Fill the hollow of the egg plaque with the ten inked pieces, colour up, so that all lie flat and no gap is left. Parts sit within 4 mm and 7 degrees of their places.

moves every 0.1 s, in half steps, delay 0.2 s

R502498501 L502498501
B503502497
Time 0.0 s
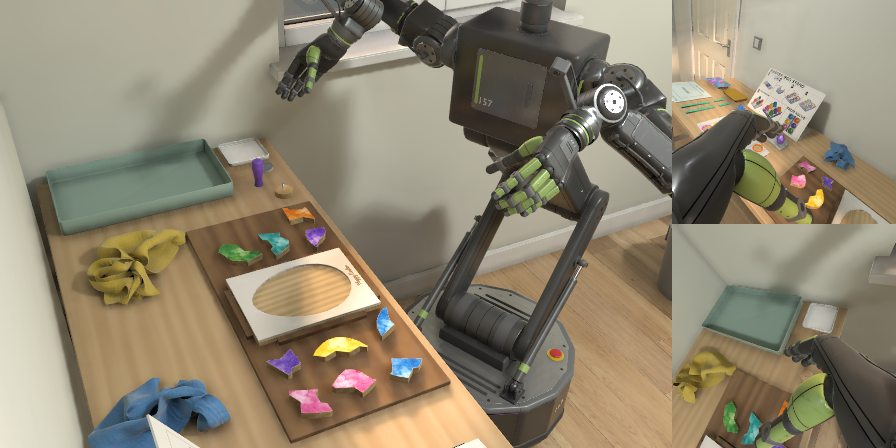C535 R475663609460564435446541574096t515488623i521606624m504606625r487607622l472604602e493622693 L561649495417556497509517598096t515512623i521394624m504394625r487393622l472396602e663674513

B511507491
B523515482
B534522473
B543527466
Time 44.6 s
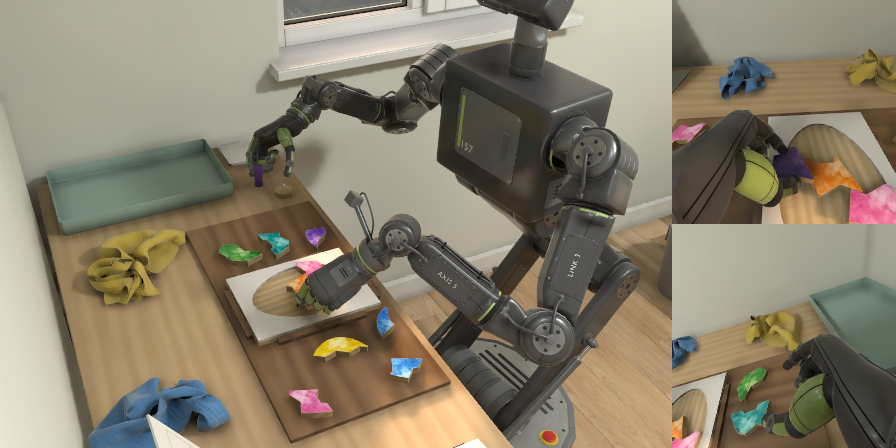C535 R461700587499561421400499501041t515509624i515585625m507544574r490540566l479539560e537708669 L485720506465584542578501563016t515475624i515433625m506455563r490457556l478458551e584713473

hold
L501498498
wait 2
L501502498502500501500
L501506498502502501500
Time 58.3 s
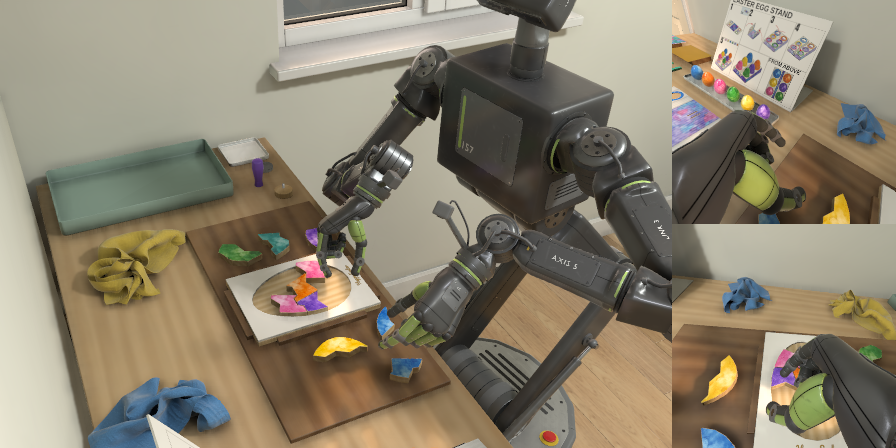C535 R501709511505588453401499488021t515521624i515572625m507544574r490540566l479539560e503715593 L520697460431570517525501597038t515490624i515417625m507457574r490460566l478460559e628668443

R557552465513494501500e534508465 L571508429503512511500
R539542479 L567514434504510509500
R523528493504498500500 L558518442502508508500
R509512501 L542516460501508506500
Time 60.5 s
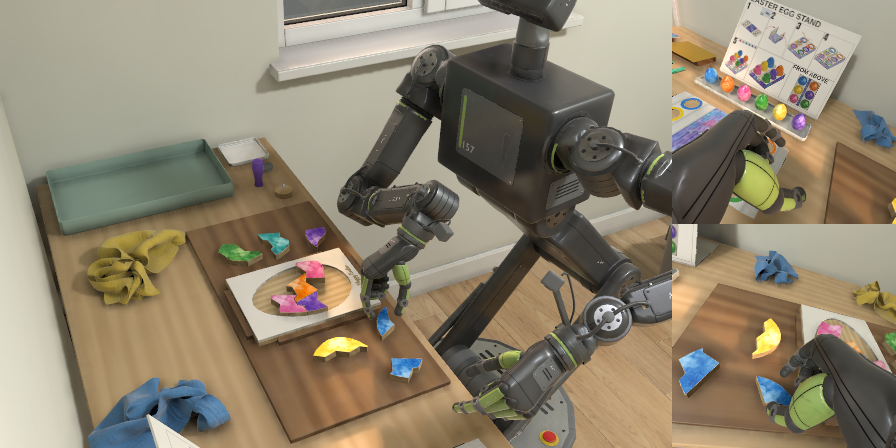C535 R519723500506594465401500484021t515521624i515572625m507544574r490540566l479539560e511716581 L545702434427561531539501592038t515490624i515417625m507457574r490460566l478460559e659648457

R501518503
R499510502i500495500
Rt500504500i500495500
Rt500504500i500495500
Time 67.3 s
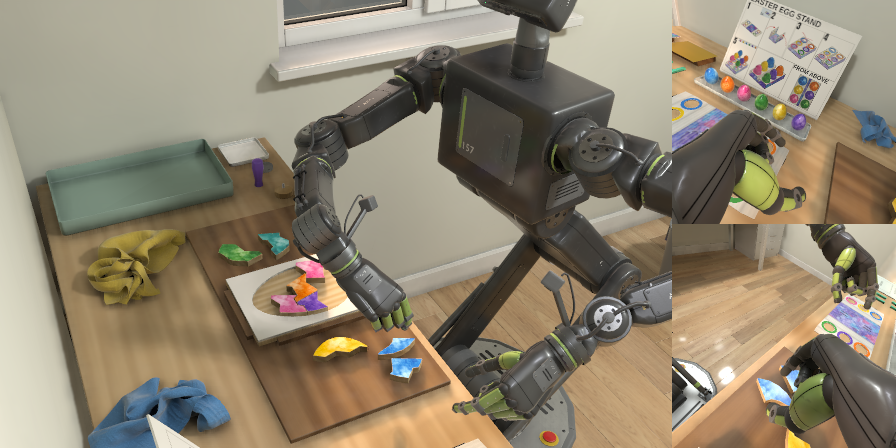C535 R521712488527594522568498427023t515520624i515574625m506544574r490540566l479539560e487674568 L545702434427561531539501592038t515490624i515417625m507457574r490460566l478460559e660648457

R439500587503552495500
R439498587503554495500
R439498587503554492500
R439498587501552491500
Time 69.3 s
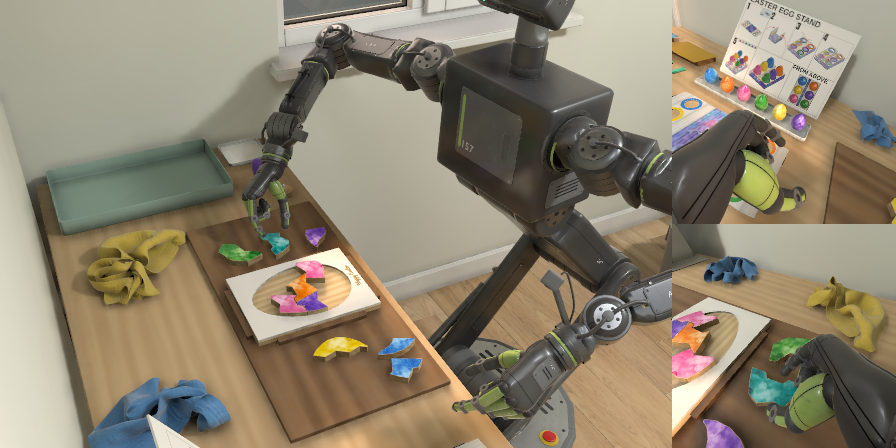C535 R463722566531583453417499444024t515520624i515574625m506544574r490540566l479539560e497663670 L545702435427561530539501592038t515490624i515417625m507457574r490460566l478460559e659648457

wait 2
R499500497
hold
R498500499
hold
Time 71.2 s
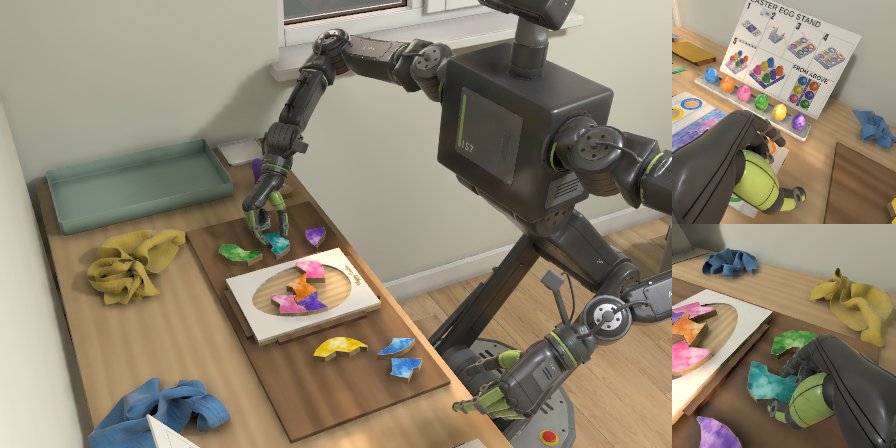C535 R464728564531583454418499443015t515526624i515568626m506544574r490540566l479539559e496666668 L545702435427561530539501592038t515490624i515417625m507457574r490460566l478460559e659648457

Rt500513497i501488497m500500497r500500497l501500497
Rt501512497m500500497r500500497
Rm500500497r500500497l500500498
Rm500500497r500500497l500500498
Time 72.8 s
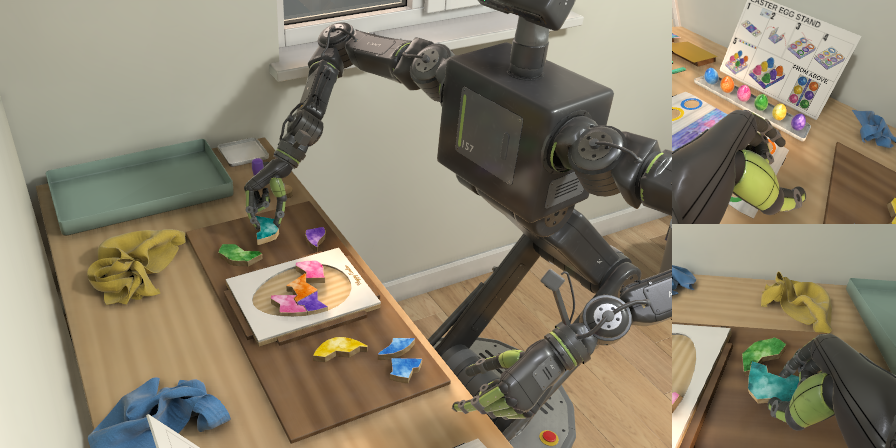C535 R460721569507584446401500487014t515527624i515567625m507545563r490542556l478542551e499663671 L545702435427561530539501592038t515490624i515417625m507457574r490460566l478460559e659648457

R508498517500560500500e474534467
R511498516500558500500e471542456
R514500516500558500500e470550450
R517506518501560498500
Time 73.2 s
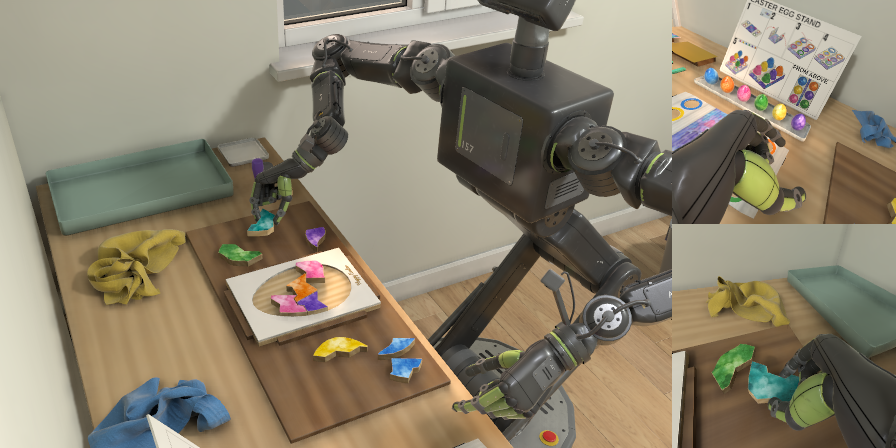C535 R460720573482583448405499531014t515527624i515567625m507545563r490542556l478542551e496669667 L545702435427561530539501592038t515490624i515417625m507457574r490460566l478460559e659648457

R519510519501558498500
R518516521503554499500
R514522518501548498500e478530444
R512520510501534498500e464484452
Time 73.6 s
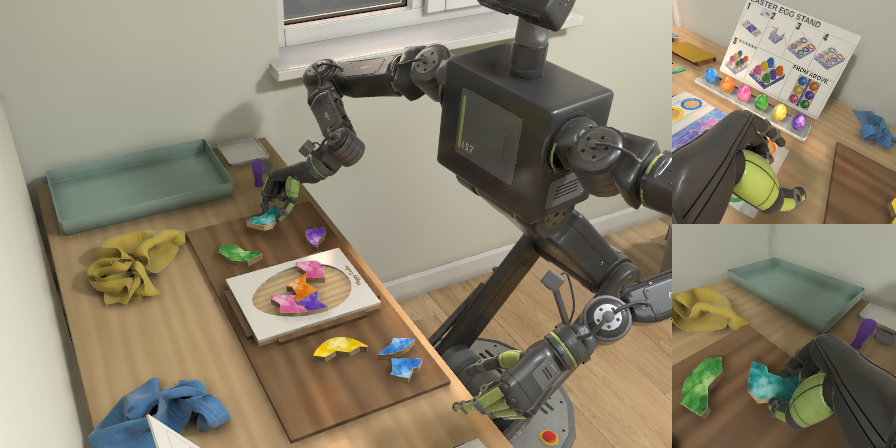C535 R463722578462583460427500568014t515527624i515567625m507545563r490542556l478542551e490680656 L545702435427561530539501592038t515490624i515417625m507457574r490460566l478460559e660648457

R508514510501522498500e458448462
R503512511501512498500e474458477
R500514507
R500512504
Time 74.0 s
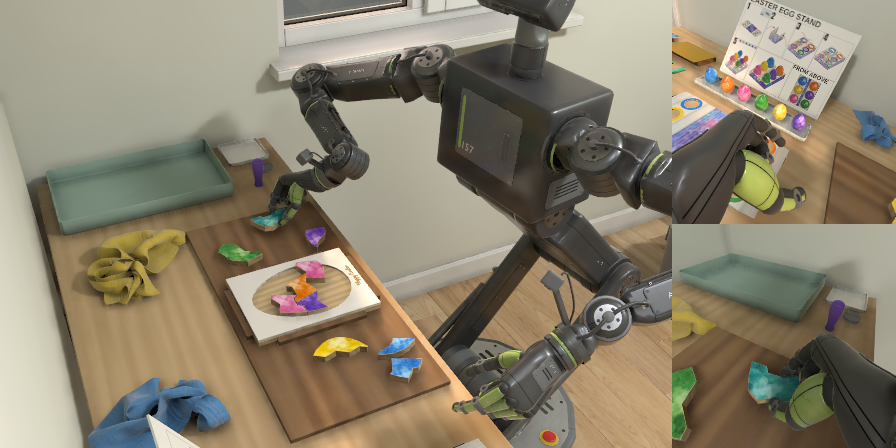C535 R465726581455584470444500583014t515527624i515567625m507545563r490542556l478542551e484679646 L545702434427561530539501592038t515490624i515417625m507457574r490460566l478460559e660648457

R499508502500500500500t500509498i501491498r500501500
Rt500503499i500497499
Rt500499500i500501500r500499500
Rt500497500i500503500r500499500
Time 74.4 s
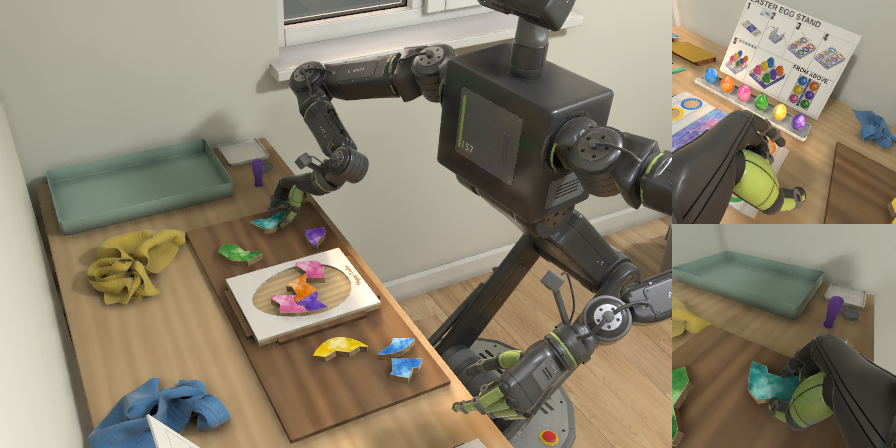C535 R465728581455584470445500583014t515527624i515567626m507545563r490542556l478542551e483677645 L545702435427561530539501592038t515490624i515417625m507457574r490460566l478460559e660648457

Rt500495500i500505500
Rt500494500i500505500m500499505r500500503l500498504
Rt500497500m500499506r500499504l500499503
Ri500501500m500500506r500499507l501498505
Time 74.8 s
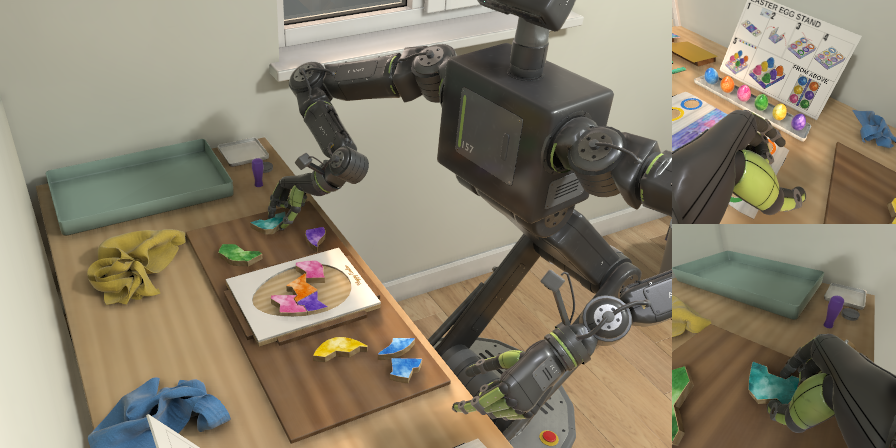C535 R465728581455584470445500583021t514522624i515572626m507545563r490542556l478542551e483677645 L545702435427561530539501592038t515490624i515417625m507457574r490460566l478460559e660648457

Rt501500500m500500506
Rm500499505r500500504l500500502
Rl500500502
Rm499500502r500500502
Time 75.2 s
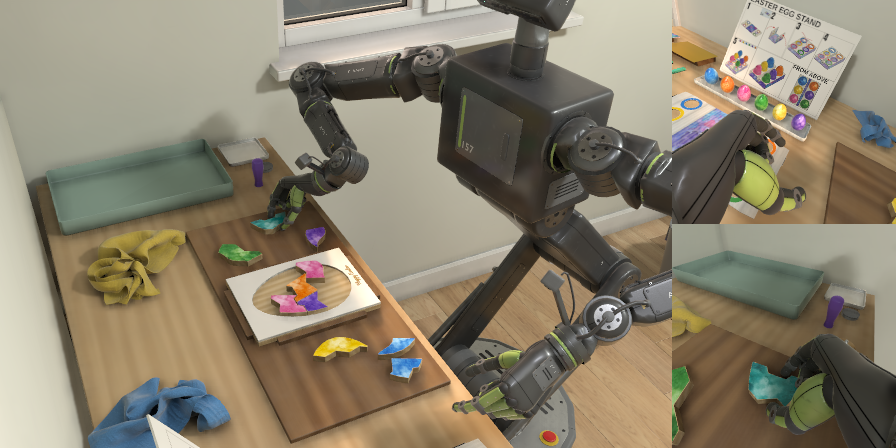C535 R465728581455584470445500583024t515520624i515574626m507544571r490540563l479539556e483677645 L545702435427561530539501592038t515490624i515417625m507457574r490460566l478460559e660648457

Rl501499502
R500492500l500500502 L499498502i500501500
R493452496e489468495 L495498511500502500500t500495500i500505500m500500499r500500499l501500500
R485408490l500500501e476426490 L492500521500504500500t500497500i500503500m499500500r500500501
R480384490500498500500e477404495 L486500529499508497500t500495500i500504500r500500499
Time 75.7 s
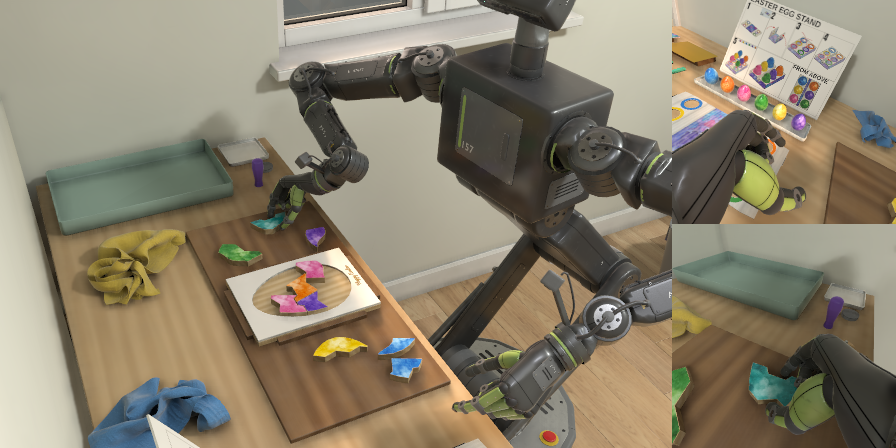C535 R465727581455584470445500583023t515520624i515574626m506543574r490540566l479539559e483677645 L545702435427561531539501592038t515489624i515418625m507457574r490460566l478460559e659648457

R479378492499494502500e490406505 L481502542499512497500t500499500i500499500m500500501r500500501
R475374494496492502500e501422517 L477502552498512496500i500499500
R464402501495484504500e518452539 L471502562498516496500t500501500i500499500
R449442510493470507500 L463502578496520495500
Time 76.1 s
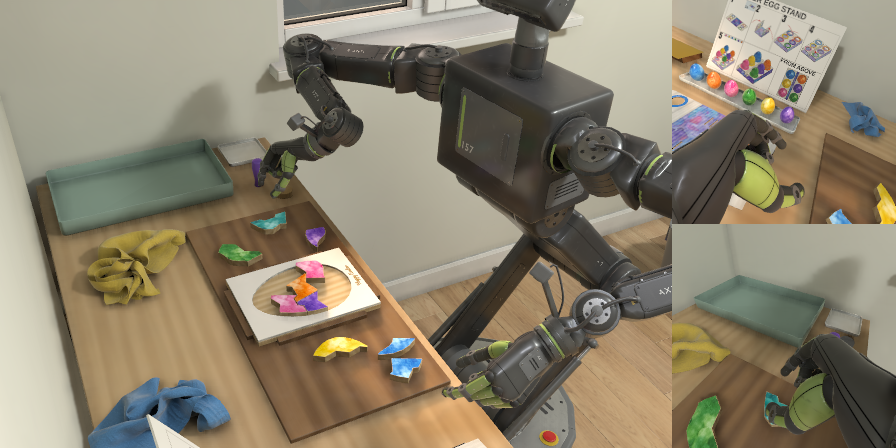C535 R460702578455583468442500582023t515520624i515574626m506543574r490540566l479539560e479660644 L542703442430562535545500589032t515485624i515421625m506457574r490460566l479460559e658649456

R440478524489460510500 L457504591496522495500
R443496538486452510500 L457504596496524495500
R451502547485450512500 L457504596497524493500
R462502549484450511500e617510599 L458504594496524495500
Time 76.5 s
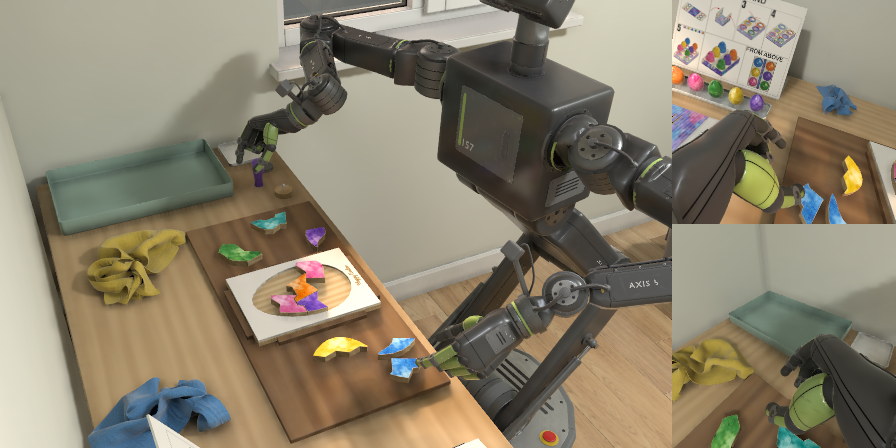C535 R450691580460579453425501566023t515520624i515574626m506543574r490540566l479539560e487653659 L534704459438566543558501582033t515486624i515420625m506457574r490460567l479460559e652653452

R474504545483448508500e611508579 L457504591496524495500
R484506540484448507500e594504557 L457504591494524494500
R493508531482452505500e569498536 L455504590493524496500
R498510522483454504500e543494522 L455506590495524497500
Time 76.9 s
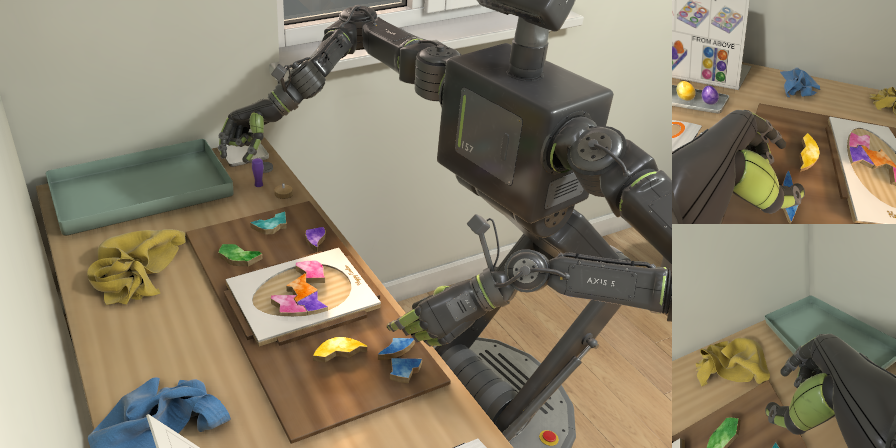C535 R443691589477570432406501533023t515520624i515574626m506543574r490540566l479539560e510655680 L525705480449570551571500570033t515486624i515420625m506457574r490460567l479460559e640665447

R500508514486464503500 L455506590496524495500
R505504508492478502500 L455506590495522497500
R506502501497488501500 L457508591493522496500e394538504
L459504592493524496500e389528511
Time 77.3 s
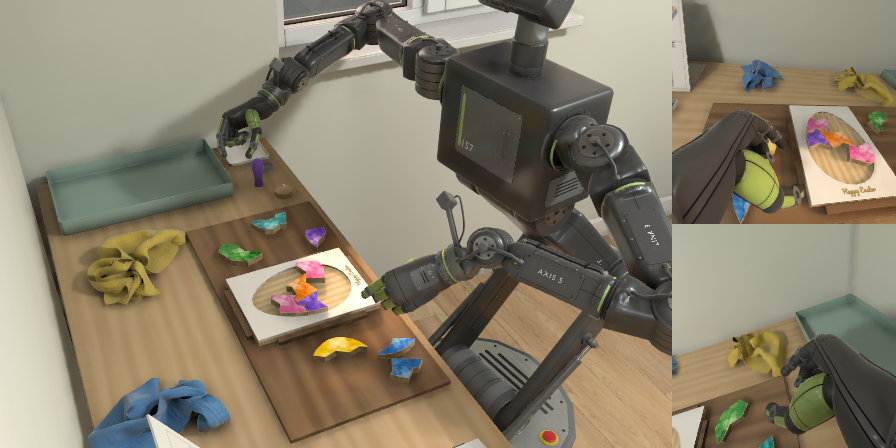C535 R443692593496561421400500505023t515520624i515574626m506543574r490540566l479539560e521654685 L515707500461573556583500556033t515486624i515420625m506457574r490460567l479460559e621675444

R503498499 L459504592495524497500e390524521
L457504591495524497500e395520528
L457504591494522499500e397516537
L457504591494522499500e398510542
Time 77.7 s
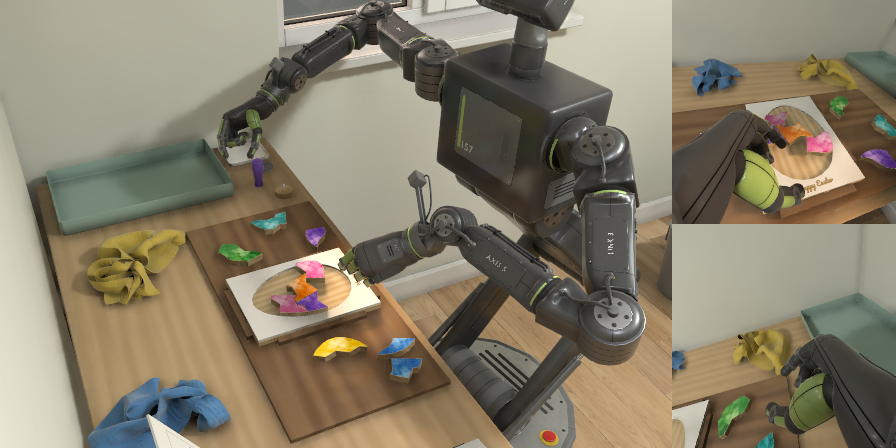C535 R444692593499561421400500501023t515520624i515574626m506543574r490540566l479539560e522654685 L506709520474577558591500541033t515486624i515420625m506457574r490460567l479460559e597683446

L459506592494524499500e404508548
L460506590494524499500e408500553
R504496498499500502500 L459510592493522500500e412496558
L457518591493522500500
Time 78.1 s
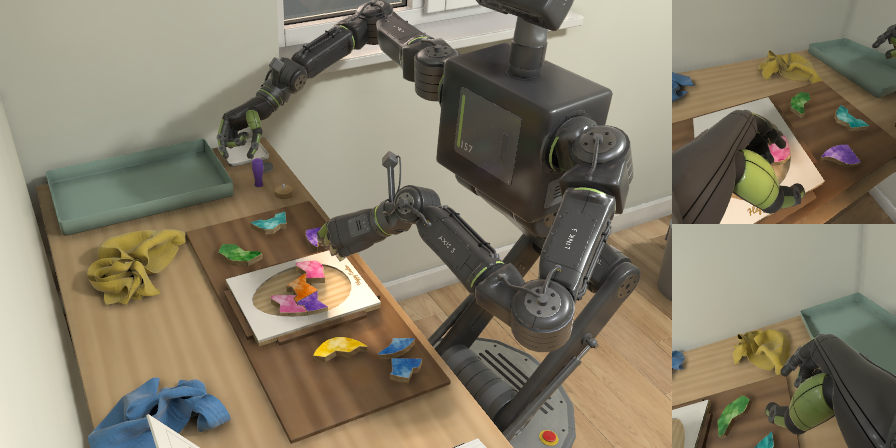C535 R444692593499561421400500501023t515520624i515574626m506543574r490540566l479539560e522654685 L497710541486580558597500524033t515486624i515420625m506457574r490460567l479460559e575685455

L462532587493522500500
L465546582494520501500
L472546563497516501500
L483532539497510501500
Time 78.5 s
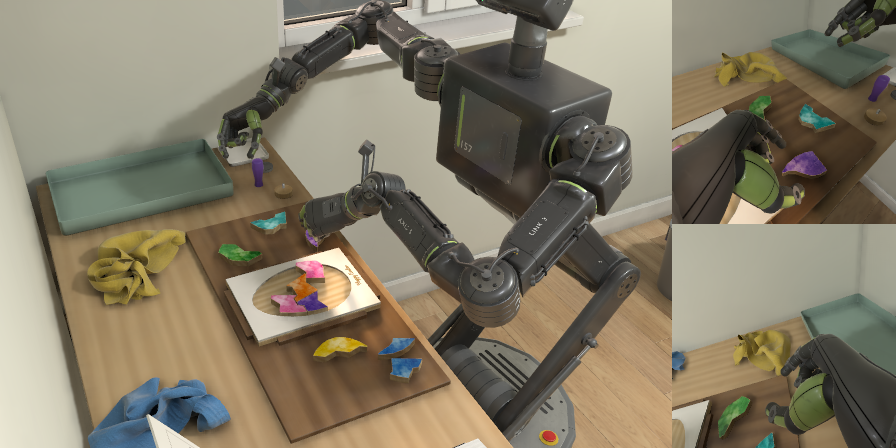C535 R444692593499561420400499501023t515520624i515574626m506543574r490540566l479539560e522654685 L488716560496583555600500507033t515486624i515420625m506457574r490460567l479460559e558685469

L493516519
L499506506
L503500499502500501500
R501498498
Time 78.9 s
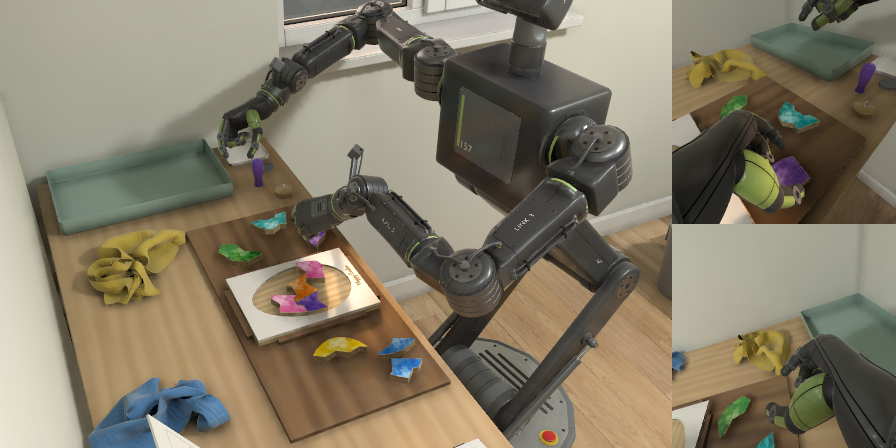C535 R444692593499561420400499501023t515520624i515574626m506543574r490540566l479539560e522654685 L485723568499584554600500501033t515486624i515420625m506457574r490460567l479460559e552688478

L501498498
L500500500
L501506503
L502514501
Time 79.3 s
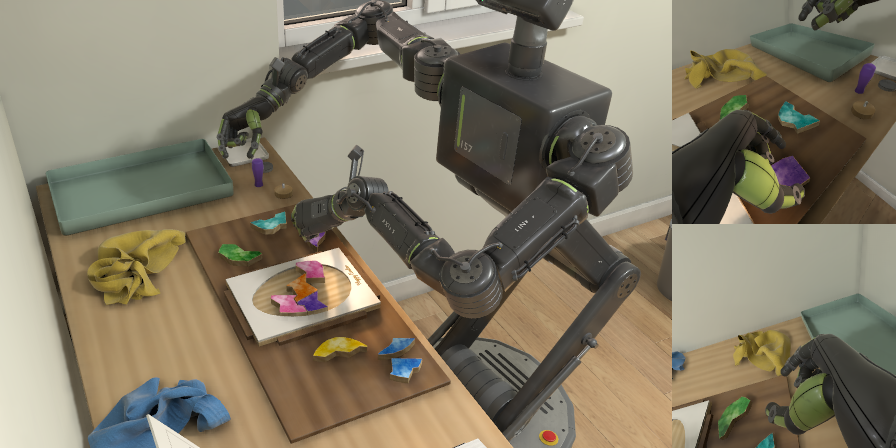C535 R444692593499561420400499501023t515520624i515574626m506543574r490540566l479539560e522654685 L485723568499584554600500501033t515486624i515420625m506457574r490460567l479460559e552688478

L503520499500502500500t500499500i500501500
L503520499t500495500i500505500e502504501
L503516499
L501508498t500495500i500505500
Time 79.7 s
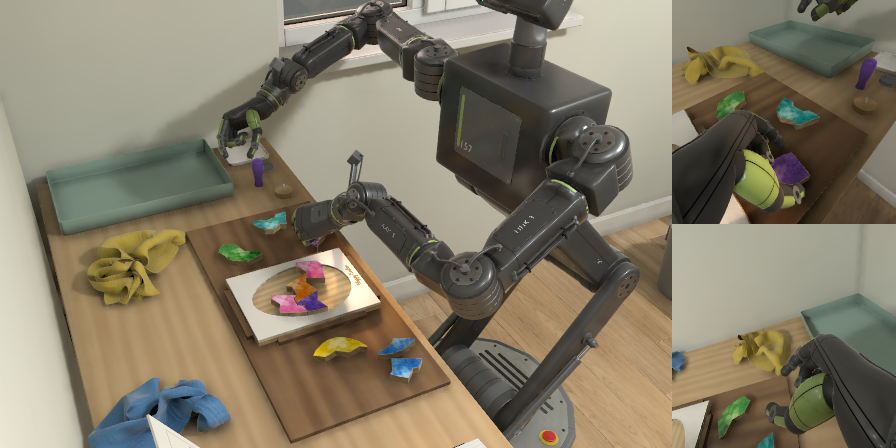C535 R444692593499561420400499501023t515520624i515574626m506543574r490540566l479539560e522654685 L485727569500584554600500500032t515486624i515421625m506457574r490460567l479460559e553690479

Lt500496500i500505500
Lt500496500i500505500
Lt500498500i501503500r500500499
Lt500494499i501507499m500500498r500500498l500500499
Lt500489498i501511498m500500497r500500497l500500497
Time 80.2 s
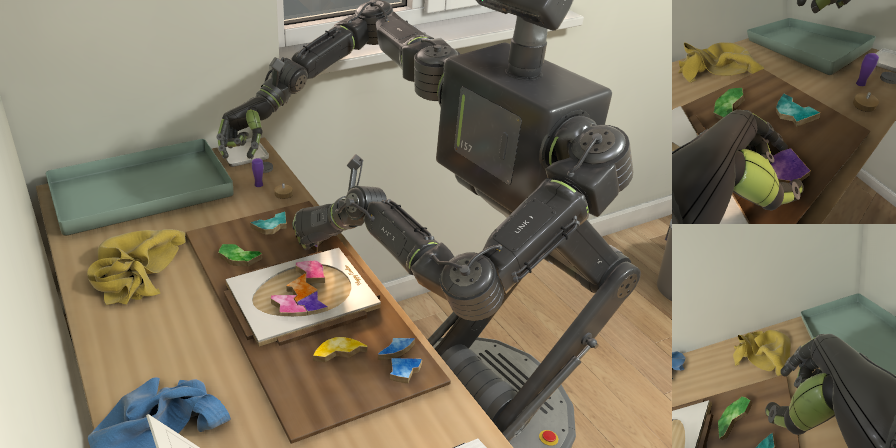C535 R444692593499561420400499501023t515520624i515574626m506543574r490540566l479539560e522654685 L484728569500584554600500500025t515481625i515426626m506457574r490460567l479460559e553690479

Lm500500497r500500497
Lt501488498i501513498m500500497r500500497l501500498
Lm500500497r500500497l501499498
Lt501488498m500500497r500500497l501499498
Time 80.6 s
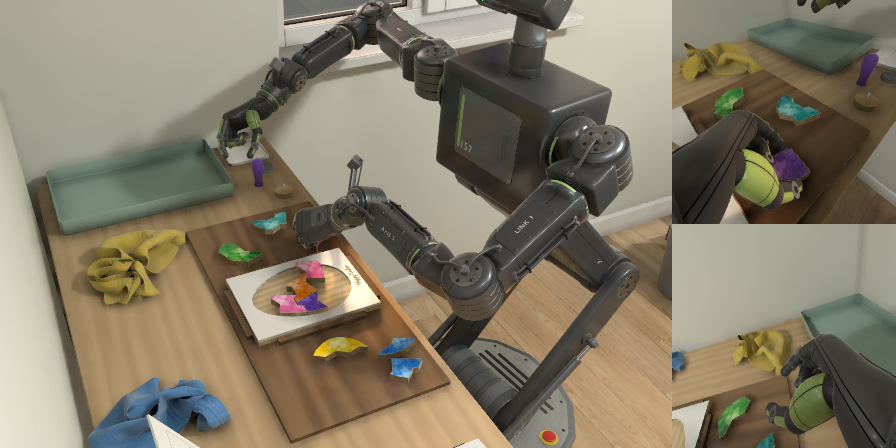C535 R444692593499561420400499501023t515520624i515574626m506543574r490540566l479539560e522654685 L484728569500584554600500500023t515480624i515427626m506457571r490460563l479460557e553690479

Li501512497m500500497r500500497l500500498
Lm500500497r500499497l500500498
L503498499
L505498496m500500497r500499498l500499498
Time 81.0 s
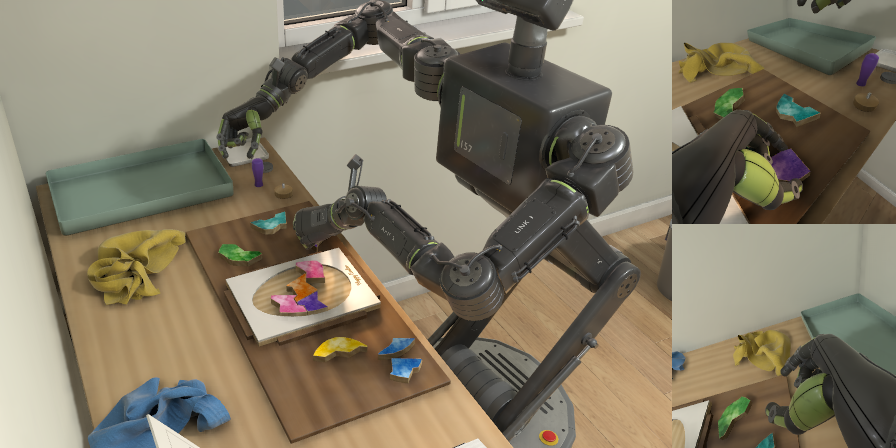C535 R444692593499561420400499501023t515520624i515574626m506543574r490540566l479539560e522654685 L484728569500584554600500500023t515480624i515428626m506456567r490460560l479460554e553690479

hold
L504498498
Lm500499498r500499499l500499499
hold
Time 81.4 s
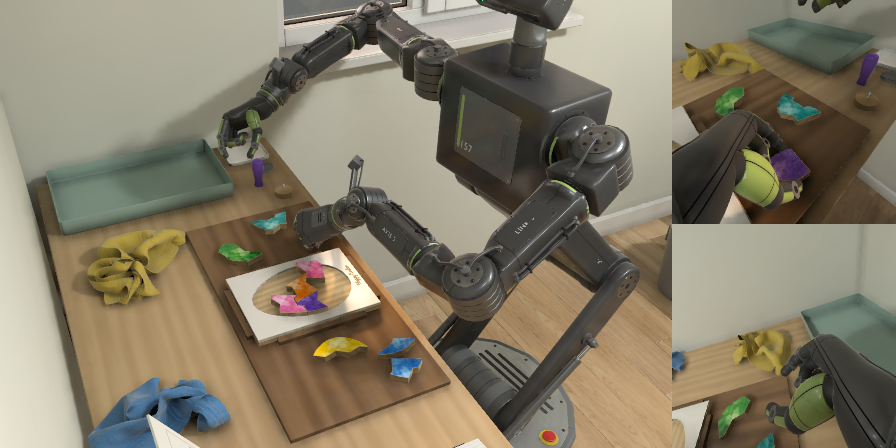C535 R444692593499561420400499501023t515520624i515574626m506543574r490540566l479539560e522654685 L485728568500584554600500500023t515480624i515428625m506456564r490459557l478459552e553690478

hold
L503490499r499499499
L503480499
L501470498500506500500
L501468498500514500500
L501478498500526500500
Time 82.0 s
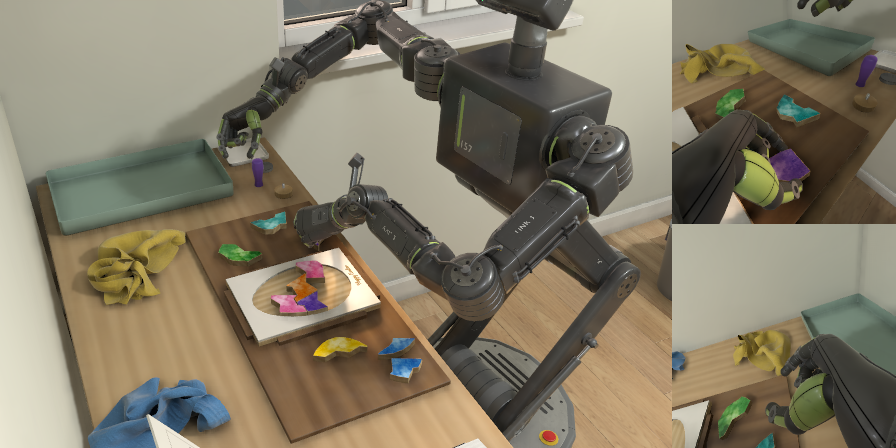C535 R444692593499561420400499501023t515520624i515574626m506543574r490540566l479539560e522654685 L485727568500584554600500500024t515480624i515428625m506455562r490458556l478458551e553690478

L501488498500538500500
L500494496500548500500
L499496497500552500500
L498498499500554500500
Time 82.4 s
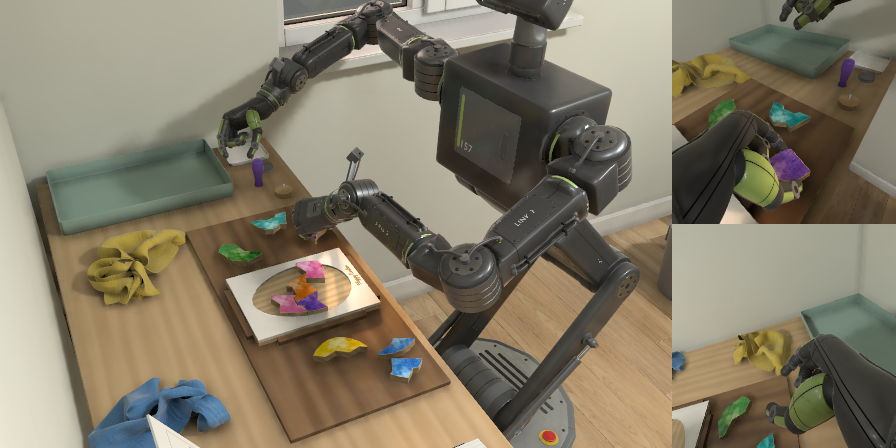C535 R444692593499561420400499501023t515520624i515574626m506543574r490540566l479539560e522654685 L485722568510584553598500482024t515480624i515428625m506455562r490458556l478458551e551683476

L502496501500556500500
L503498502502556501500
L503502502502556501500e472504556
L503510502500552500500e467490560
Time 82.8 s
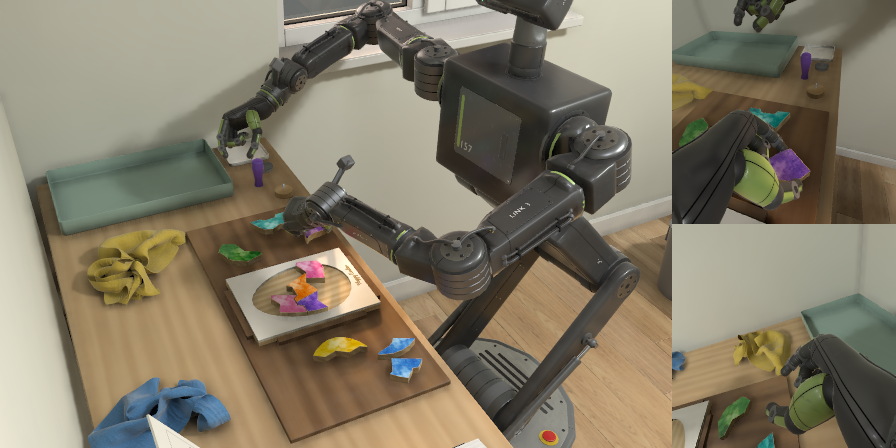C535 R444692593499561420400499501023t515520624i515574626m506543574r490540566l479539560e522654685 L485722567530584544584499445024t515480624i515428625m506455562r490458556l478458551e547680480

L503512502500546500500e468490562
L504512500502536501500e476494553
L503508499501522503500e487498536
L503510499499510502500
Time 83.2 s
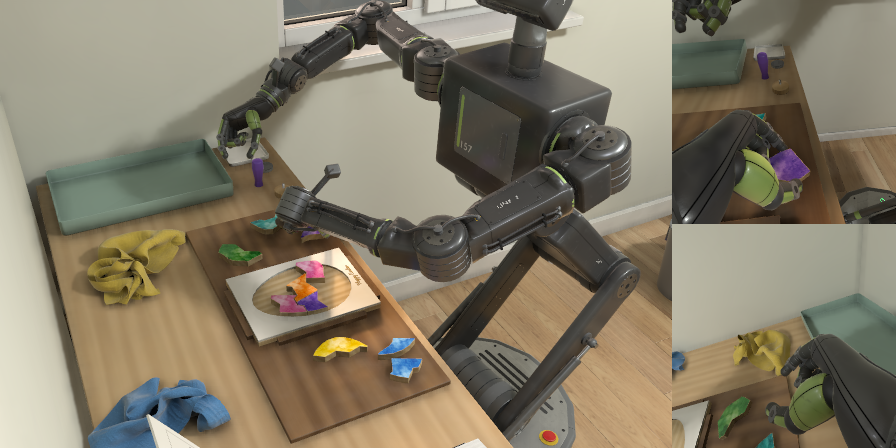C535 R444692593499561420400499501023t515520624i515574626m506543574r490540566l479539560e522654685 L486725568545584530557499418024t515480624i515428625m506455562r490458556l478458551e541680492

L503514499
L503512499
L503506499t500490498i501510498
L503502499t500496500i501504500
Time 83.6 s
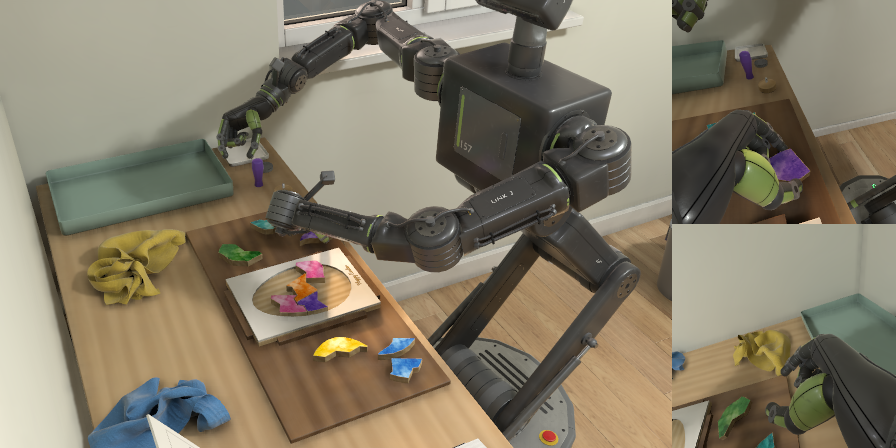C535 R444692593499561420400499501023t515520624i515574626m506543574r490540566l479539560e522654685 L487727568548584526548500412024t515480624i515428625m506455562r490458556l478458551e539681498

Lt500501500i500499500
Lt500503500i500497500
Lt500505500i500495500
Lt500505500i500494500m500501505r500502503l500500502
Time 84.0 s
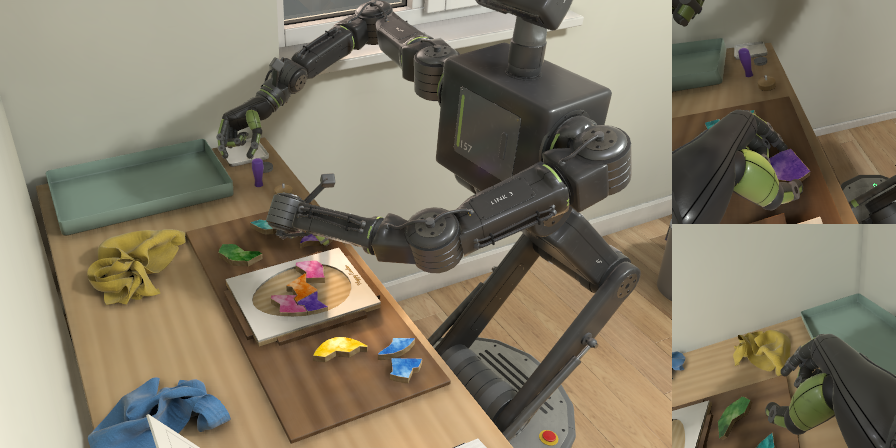C535 R444692593499561420400499501023t515520624i515574626m506543574r490540566l479539560e522654685 L487729568547584526548500412025t515481625i515427626m506455562r490458556l478458551e539681498

Lt500503500i500496500m500501506r500502506l501502505
Lm500499507r500502506l501503505
Lm500500506r500500503l501502504
Lm500500505r500500502l500500503
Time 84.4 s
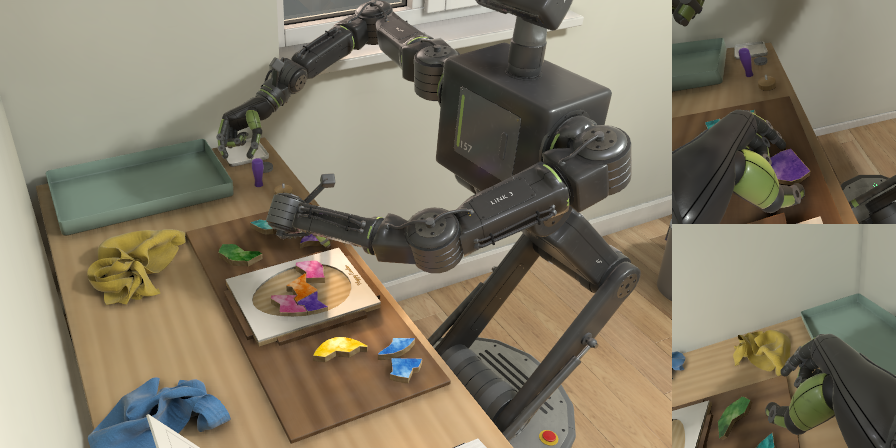C535 R444692593499561420400499501023t515520624i515574626m506543574r490540566l479539560e522654685 L487729568547584526548500412033t515486625i515421625m506456567r490459559l478459553e539681498

Lr500500502l500500502
Lm500500502l500500502
Lr500500502
L503494499r500500502
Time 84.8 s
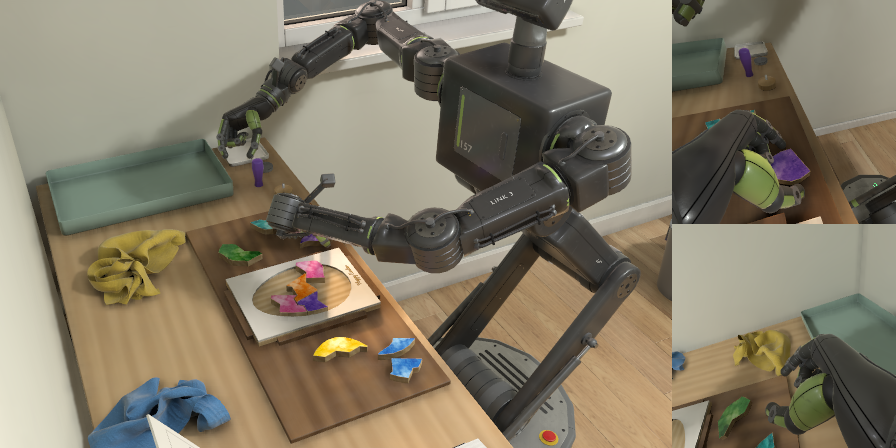C535 R444692593499561420400499501023t515520624i515574626m506543574r490540566l479539560e522654685 L487729568547584526548500412033t515486625i515420625m506456573r490460564l478460558e539681498

L503476499
L504454498t500495500i500505500
L507434488e497464475
L512426477500498500500t500495500i500505500e499450460
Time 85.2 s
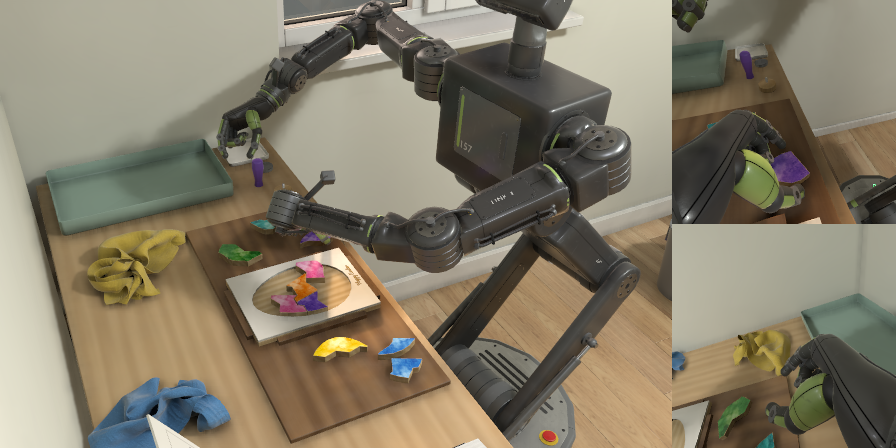C535 R444692593499561420400499501023t515520624i515574626m506543574r490540566l479539560e522654685 L487725567547584526548500412033t515486625i515420625m506456574r490460566l478460559e539680497

L523444453501494498500t500496500i500504500e515462439
L532472430503492495500t500498500i501503500e530492429
L538490413503490495500t500494499i501508499m500500498r500499498l501500499e547512421
L541496408503490495500t500499500i500502500m499500500r500499500l501500500e554512421
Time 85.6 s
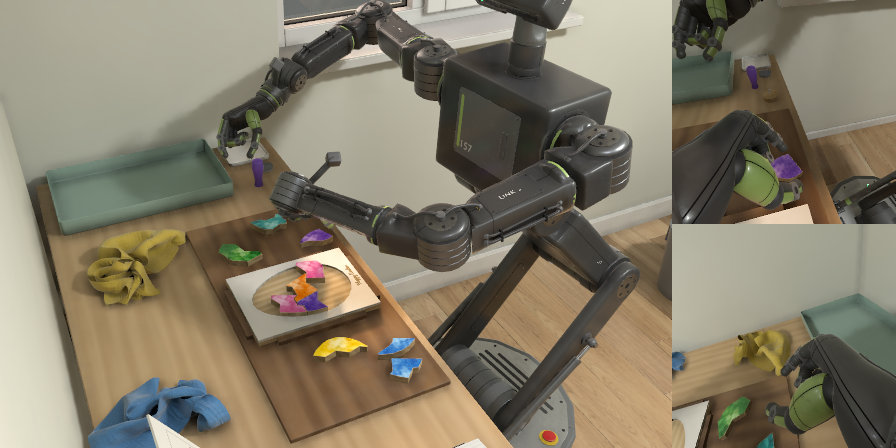C535 R444692593499560420400499501023t515520624i515574626m506543574r490540566l479539560e522653685 L490713560547584527551499414024t515480625i515427625m506456574r490460566l478460559e540672488

L543498404503490495500t500499500i500499500m500500501r500500501
L543500404503490495500
L543500404505490496500
L543498404505490496500e568502441
